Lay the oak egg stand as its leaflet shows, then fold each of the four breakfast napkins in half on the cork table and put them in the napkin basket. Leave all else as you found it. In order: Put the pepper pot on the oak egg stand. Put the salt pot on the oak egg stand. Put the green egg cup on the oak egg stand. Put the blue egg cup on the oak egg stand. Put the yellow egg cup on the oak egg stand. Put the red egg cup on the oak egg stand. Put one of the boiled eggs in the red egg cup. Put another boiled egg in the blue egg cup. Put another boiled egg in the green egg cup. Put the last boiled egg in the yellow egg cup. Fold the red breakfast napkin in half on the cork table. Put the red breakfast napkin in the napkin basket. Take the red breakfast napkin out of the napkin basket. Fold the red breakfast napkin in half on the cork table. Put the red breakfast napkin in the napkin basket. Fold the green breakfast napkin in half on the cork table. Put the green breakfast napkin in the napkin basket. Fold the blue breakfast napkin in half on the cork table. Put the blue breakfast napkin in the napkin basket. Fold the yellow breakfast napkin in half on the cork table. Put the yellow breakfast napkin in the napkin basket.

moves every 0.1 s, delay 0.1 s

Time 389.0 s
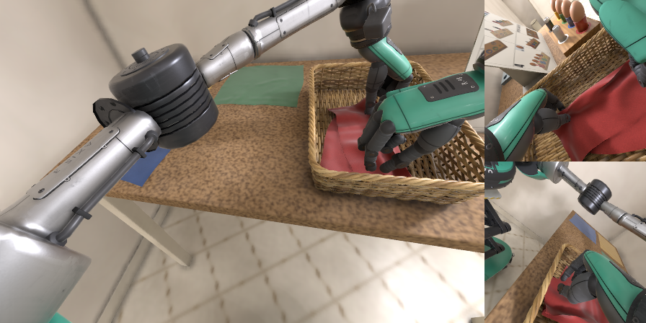C547 R541563300489599503403489522000t515537624i516556625m507544574r490540566l479539559e612531226 L556567341484599504404483523000t516447623i515431624m506454563r490457556l478458551e471528305 E522528

R497508497500500498500t501505499i501495499m500500499r500500499l500500499 L500501500500500499500
R498508498500500498500t501500500i500499500m499500500r500500501l501500500 L500501500500500499500
R499508499t500504499i500496499m500500499r500500499e500498500
R499508500500500499500t499497501i499503501m500500501r500500501l500500501 L499501499500500499500
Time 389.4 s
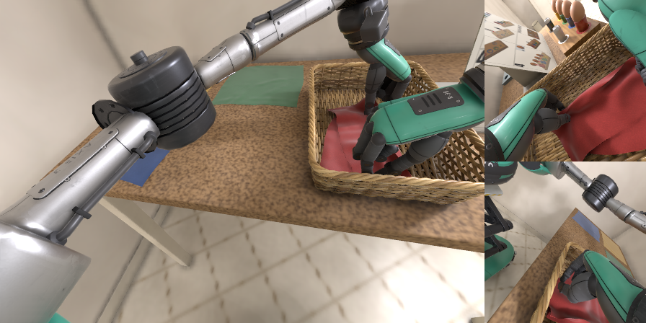C547 R540566299492600502403492522000t516539624i517554625m506544574r490540566l479539559e612532226 L556568341485599504404485523000t516447623i515431624m506454563r490457556l478458551e470528306 E522528

R500506500t500502499i501498499m500499500r500500499
R500505499t500498501i500502501m500500501r500500501 L500501500
R500503499
L500500500
